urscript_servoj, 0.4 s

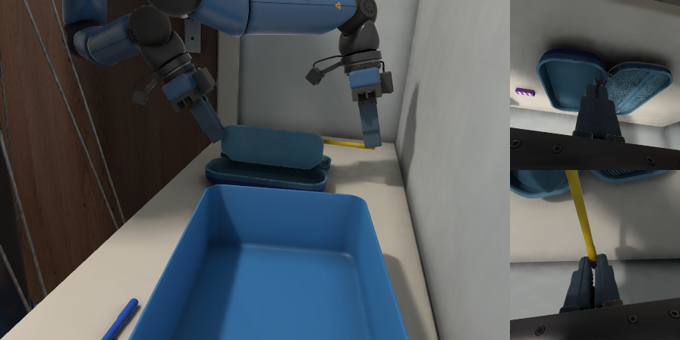R joints -29 45 45 -19 -85 37, 653 27 88, 23 -24 -94, 13 97 -21, 8. L joints -45 -20 125 -21 -77 37, 370 41 76, 57 -6 -82, 13 99 1, 1. Torso joints 654. Base. Camera 506 -757 317, -7 93 -36, 99 9 4
servoj([-0.5148, 0.7821, 0.7885, -0.3244, -1.4892, 0.6384]) # right
rq_move(232) # right
servoj([-0.7800, -0.3433, 2.1746, -0.3725, -1.3477, 0.6410]) # left
rq_move(251) # left
set_torso([0.654])
set_base([0.000, 0.000, 0.0000])

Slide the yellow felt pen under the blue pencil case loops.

servoj([-0.5007, 0.7381, 0.8262, -0.3216, -1.4729, 0.6053]) # right
rq_move(255) # right
servoj([-0.7809, -0.3435, 2.1748, -0.3736, -1.3471, 0.6419]) # left
rq_move(254) # left
set_base([0.000, 0.000, -0.0003])
